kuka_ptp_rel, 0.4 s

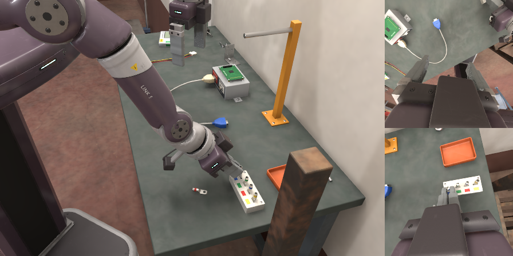R joints -35 73 10 70 -28 -14 20, 543 184 52, 45 45 -77, 71 -71 -1, 7. L joints 21 12 20 116 0 32 -21, 360 304 254, 0 0 -100, 0 -100 0, 94. Torso joints 797. Camera 703 -313 606, -37 67 -64, 88 48 0

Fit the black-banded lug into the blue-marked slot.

R: PTP_REL {A1 -0.04, A2 1.64, A3 -0.17, A4 -1.48, A5 0.09, A6 0.01, A7 -0.06}
R: GRIP(0.0)
